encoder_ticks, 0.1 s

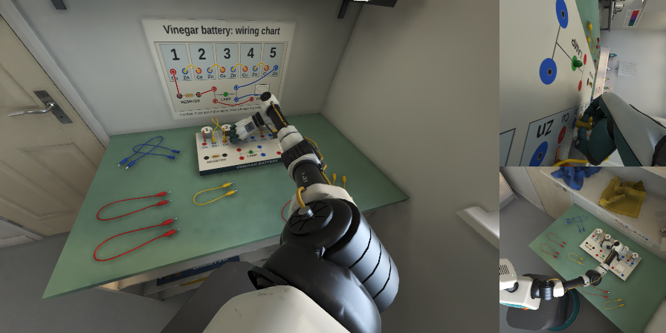R joints 40 54 52 102 -90 -143, 534 -527 900, 78 14 -61, -17 98 0, 1, tips 17 35 106, 18 57 109, 7 45 63, -10 43 56, -22 42 51. Torso joints 304. Base. Head -50 45. Camera 75 -67 1403, 40 -54 -74, -77 -64 5
2508,2664,2636,3204,1023,416,1,17,35,106,18,57,109,7,45,63,-10,43,56,-22,42,51,304,0,0,2048,1473,2560

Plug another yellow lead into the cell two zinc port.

2513,2655,2614,3191,1020,399,0,21,59,90,24,34,91,7,44,63,-11,43,56,-21,42,51,304,0,0,2048,1474,2560
